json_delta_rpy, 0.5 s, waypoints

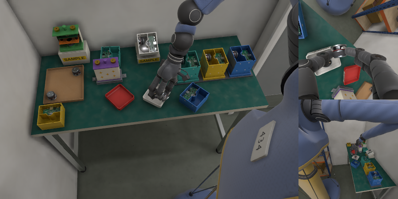R 401 -408 125, 19 38 -90, 44 79 43, 42, tips 0 -50 177, 15 1 169, -15 27 178. Base. Camera 287 126 980, 15 -50 -85, -96 -27 -1

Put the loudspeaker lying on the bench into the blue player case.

{"arm": {"position": {"x": -126.3, "y": -53.8, "z": -11.9}, "rotation": {"roll": 11.7, "pitch": 24.8, "yaw": 2.8}, "grip": 0.18, "thumb": {"thumb_x": 0.0, "thumb_y": 8.6, "thumb_z": -0.8}, "index": {"index_x": 0.0, "index_y": -9.5, "index_z": -5.6}, "middle": {"middle_x": 0.0, "middle_y": 0.4, "middle_z": 0.1}}}
